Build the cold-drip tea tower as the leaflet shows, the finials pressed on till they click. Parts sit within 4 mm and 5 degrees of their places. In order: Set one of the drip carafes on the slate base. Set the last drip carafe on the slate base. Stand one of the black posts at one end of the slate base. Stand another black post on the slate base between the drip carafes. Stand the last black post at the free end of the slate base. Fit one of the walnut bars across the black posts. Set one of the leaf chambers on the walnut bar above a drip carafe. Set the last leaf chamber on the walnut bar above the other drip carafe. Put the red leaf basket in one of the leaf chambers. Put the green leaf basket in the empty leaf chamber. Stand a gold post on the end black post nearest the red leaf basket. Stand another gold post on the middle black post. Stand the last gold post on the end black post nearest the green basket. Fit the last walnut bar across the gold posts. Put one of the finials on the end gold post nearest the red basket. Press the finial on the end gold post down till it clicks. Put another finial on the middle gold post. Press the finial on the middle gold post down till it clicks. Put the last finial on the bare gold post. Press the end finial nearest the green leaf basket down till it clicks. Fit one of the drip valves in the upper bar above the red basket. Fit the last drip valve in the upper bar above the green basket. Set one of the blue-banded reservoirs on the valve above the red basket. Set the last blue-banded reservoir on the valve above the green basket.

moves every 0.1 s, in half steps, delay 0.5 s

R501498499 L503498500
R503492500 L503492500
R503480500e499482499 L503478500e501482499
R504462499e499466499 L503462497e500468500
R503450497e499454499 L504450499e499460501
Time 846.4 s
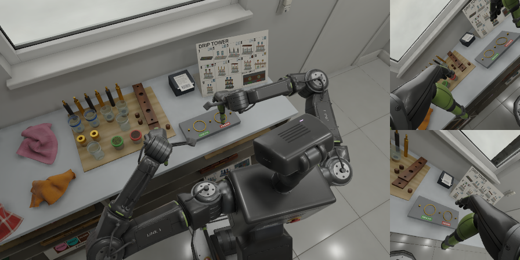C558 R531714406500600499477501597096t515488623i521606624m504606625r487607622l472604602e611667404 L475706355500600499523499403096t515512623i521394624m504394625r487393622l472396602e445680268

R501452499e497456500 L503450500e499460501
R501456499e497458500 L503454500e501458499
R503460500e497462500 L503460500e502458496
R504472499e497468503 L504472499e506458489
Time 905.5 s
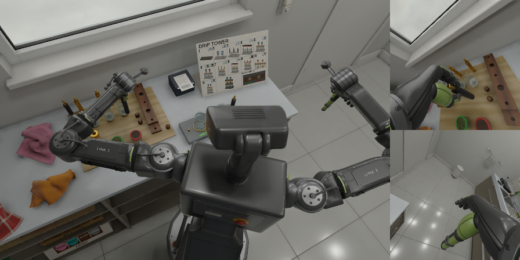C558 R649699405499600499593501537096t515488623i521606624m504606625r487607622l472604602e661663328 L427720426498600501569502427014t515470625i524440626m506441625r490457556l478458551e402679343

L630490497500510500500
L632490501499512499500e590470613
L630490508499512499500e601442598
L630488514500512500500e614420583
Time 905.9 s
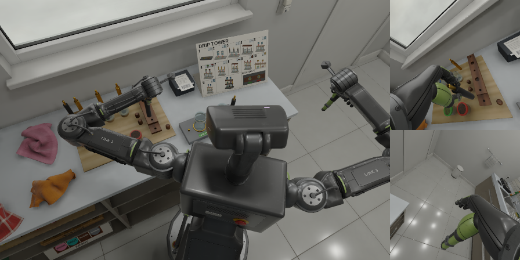C558 R649699405499600499593501537096t515488623i521606624m504606625r487607622l472604602e661663328 L454718421498600502563503422014t515470625i524440626m506441625r490457556l478458551e406677359

L626488522500512500500e619422564
L620492530500512500500e614450553
L606508533501512499500e600486544
L588530530500510497500e582512536
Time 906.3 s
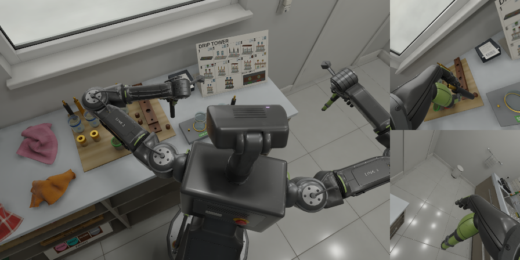C558 R650699405499600499593502537096t515488623i521606624m504606625r487607622l472604602e661662328 L483717420498600502557502418014t515470625i524440626m506441625r490457556l478458551e422671384

L561560525500506497500e562532529
L538580517501504499500e546544523
L519584509501504499500t500483495e529546517
L510572505
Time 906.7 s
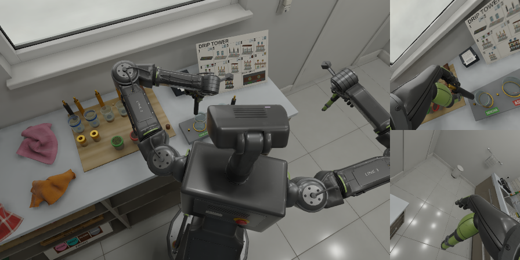C558 R650699405499600499593502537096t515488623i521606624m504606625r487607622l472604602e661662328 L510715425497600502549503413014t515470625i524440626m506441625r490457556l478458551e447657399

L503540500
L499514499
hold
hold
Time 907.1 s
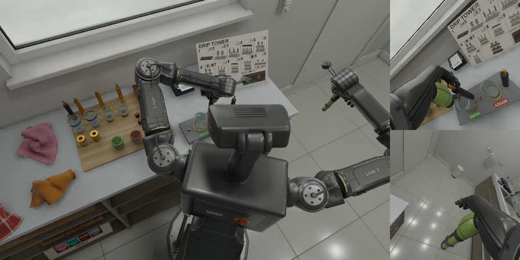C558 R650699405499600499593502537096t515488623i521606624m504606625r487607622l472604602e661662328 L526729431497600502545503411014t515470625i524440626m506441625r490457556l478458551e464664406

hold
hold
L496498498
L493498498
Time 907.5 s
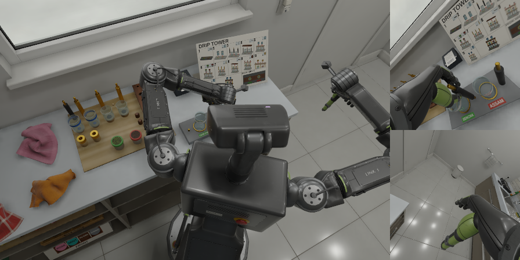C558 R650699405499600499593502537096t515488623i521606624m504606625r487607622l472604602e661662328 L527737432498600502544503410014t514470624i524440626m506441625r490457556l478458551e465667407

hold
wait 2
L497506497501500499500
L496516496504500496500
L496520496504500496500
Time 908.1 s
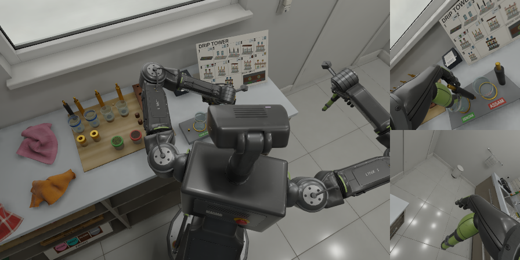C558 R650699405499600499593502537096t515488623i521606624m504606625r487607622l472604602e661662328 L526737432498600503544503410014t514470624i524440626m506441625r490457556l478458551e464667407

L494516497t502483495
L496508498501500499500
hold
hold
